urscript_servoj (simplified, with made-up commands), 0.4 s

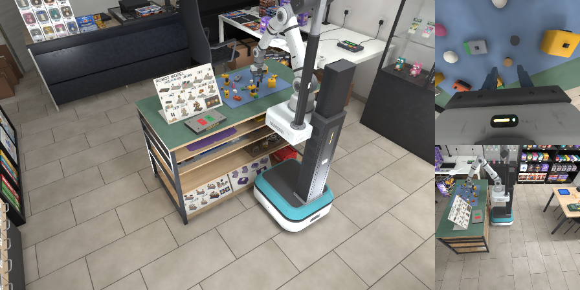R joints 0 28 120 0 32 21, 509 -1 91, 0 0 -100, -36 -93 0, 43. Torso joints 500. Base. Camera -994 1189 1120, 66 -36 -65, -51 -86 -4
servoj([0.0023, 0.4823, 2.0967, 0.0003, 0.5615, 0.3647])
rq_move(155)
set_torso([0.500])
set_base([0.000, 0.000, 0.0000])

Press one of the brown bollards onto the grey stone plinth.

servoj([0.0035, 0.5152, 2.1007, 0.0021, 0.5246, 0.3617])
